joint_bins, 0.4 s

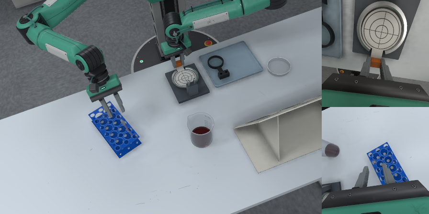R joints 80 61 -70 98 -103 74 -146, 684 -361 896, 46 15 -88, 7 -99 -13, 36. L joints 92 8 -98 105 88 -82 103, 450 -82 786, 1 0 -100, 11 -99 0, 24. Torso joints 482. Camera 1474 -258 1962, -58 4 -82, 24 96 -12

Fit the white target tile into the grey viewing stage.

128 128 128 128 128 128 128 83 129 127 129 128 129 127 128 97 128
